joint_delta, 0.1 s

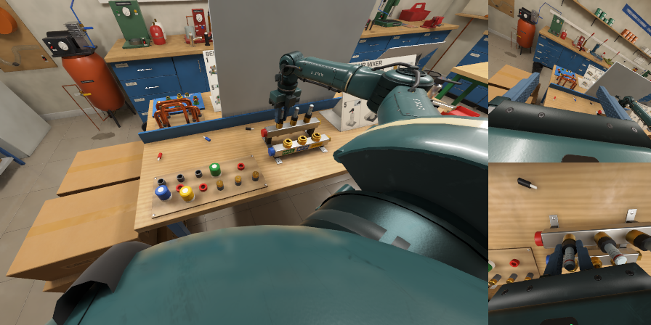R joints 80 68 -83 73 -93 86 13, 481 -506 119, 0 0 -100, -15 -99 0, 26. L joints 69 45 -8 137 67 -96 -127, 406 194 509, 88 -42 -23, -36 -90 25, 110. Torso joints 483. Base. Head -35 50. Camera 92 -44 519, 53 -37 -76, -58 -82 0

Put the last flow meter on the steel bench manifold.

R497499502499500500774475 L500500500500500500500500 B500500500 E501500
